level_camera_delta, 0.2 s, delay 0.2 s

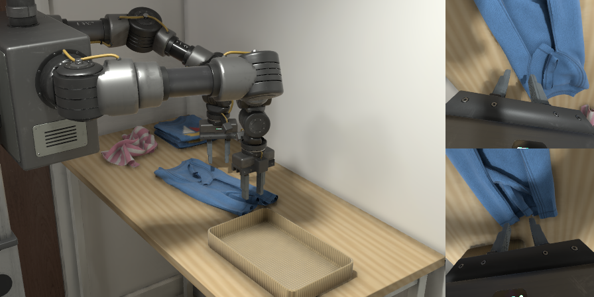R 80 812 1532, 0 100 0, 82 1 57, 39. L -14 807 1738, 0 100 0, -100 0 -8, 38. Base. Camera 867, 0 41 91, 100 0 0

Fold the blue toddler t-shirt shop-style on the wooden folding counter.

R504501505500495500530 L500498495499492500512 B500500500
